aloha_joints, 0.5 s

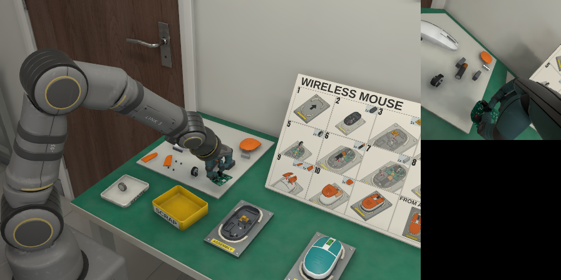R joints 35 13 13 121 28 12 -37, 479 -131 63, 0 3 -100, 98 -19 -1, 5, tips 15 26 90, 16 49 92, 6 37 54. Torso joints 472. Base. Camera -257 -627 756, 68 48 -55, 56 -83 -2
[0.607, 0.227, 0.229, 2.109, 0.481, 0.213, -0.643, 0.06, 0.015, 0.026, 0.090, 0.016, 0.049, 0.092, 0.006, 0.037, 0.054, 0.472, 0.000, 0.000, 0.000]

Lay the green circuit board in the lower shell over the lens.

[-0.314, 0.268, -0.739, 2.138, -0.091, 0.188, 0.525, 0.00, 0.015, 0.030, 0.089, 0.016, 0.046, 0.090, 0.006, 0.037, 0.054, 0.472, 0.000, 0.000, 0.000]
